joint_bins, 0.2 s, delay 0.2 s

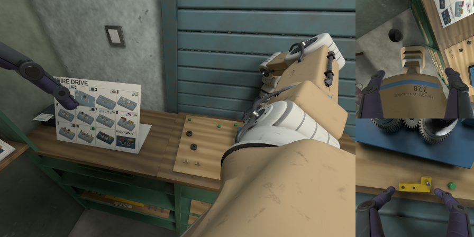R joints 29 104 -76 58 -53 34 27, 72 -769 43, 0 0 -100, 87 50 0, 85, tips 0 -51 146, 0 51 147. L joints 166 -18 -131 64 -2 93 -40, 280 -46 437, 0 0 -100, 0 -100 0, 126, tips 0 75 146, 0 -74 147. Torso joints 514. Base. Head -54 40. Camera 67 -74 543, 44 -62 -65, -81 -58 0

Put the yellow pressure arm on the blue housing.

128 126 127 126 130 128 128 152 128 132 128 128 124 128 128 128 128 128 128 128 128 255 128 128 128 128 128 128 128 128 128 128 128 128
